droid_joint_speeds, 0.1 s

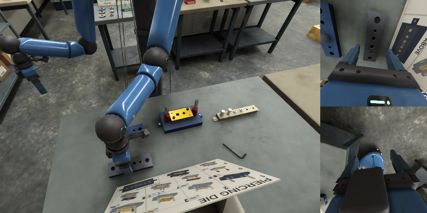R joints 30 8 111 0 -115 0, 429 -417 116, 6 -3 -100, -50 -87 0, 94. L joints -5 38 58 0 -95 -55, 650 165 77, 1 0 -100, 87 50 1, 76. Torso joints 767. Base. Camera 813 357 645, -61 -19 -77, -28 96 -3

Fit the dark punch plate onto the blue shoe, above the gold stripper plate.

[0.02, 0.02, -0.04, 0.01, 0.02, -0.01, 0.00, -0.02, 0.01, -0.10, -0.01, 0.08, 0.02, 0.19, 0.000, -0.002, 0.003, 0.01]
